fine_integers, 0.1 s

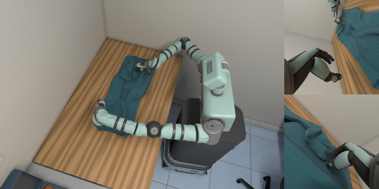R 576 -319 862, 23 -7 -97, 93 -27 24, 0, tips 13 37 102, 17 47 105, 3 45 103. L 756 124 982, 46 -19 -86, 2 98 -21, 44, tips 13 -11 105, 18 -67 105, 3 -68 106. Base. Camera 449 698 2061, 4 -55 -83, -99 -15 5
57637,-31920,86181,23529,17623,2199,0,1347,3681,10248,1698,4703,10483,301,4516,10314,75648,12419,98156,-467,26448,-2875,4378,1283,-1101,10451,1784,-6722,10543,325,-6757,10558,0,0,0

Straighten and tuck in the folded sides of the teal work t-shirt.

57890,-32159,86582,23532,17622,2199,0,1483,4934,9705,1660,3481,9952,330,4281,10212,75644,12414,98165,-467,26448,-2877,4379,1312,-1057,10448,1781,-6741,10544,329,-6764,10554,8,7,5
